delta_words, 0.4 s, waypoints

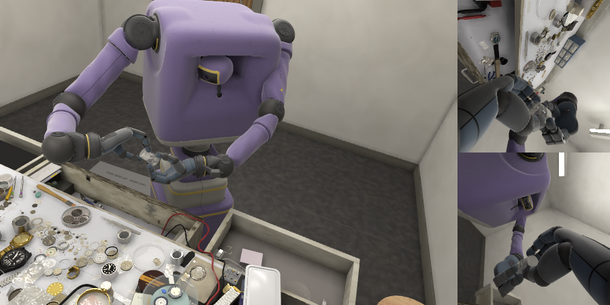R -153 538 752, 75 65 15, 46 -67 58, 17, tips 18 22 105, 26 55 107, 7 55 107. L -119 566 756, -77 -63 -14, 59 -77 24, 21, tips 17 -20 105, 26 -57 106, 7 -57 106. Camera 720, 8 56 83, 99 -14 0

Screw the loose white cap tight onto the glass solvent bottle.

R left 1 near 1 tipaway 38 cw 32 tipleft 7 close 16t501529488i500479490m500488495 L left 1 away 1 tipnear 11 ccw 9 tipright 2 close 15t500481495i500514494m500507497
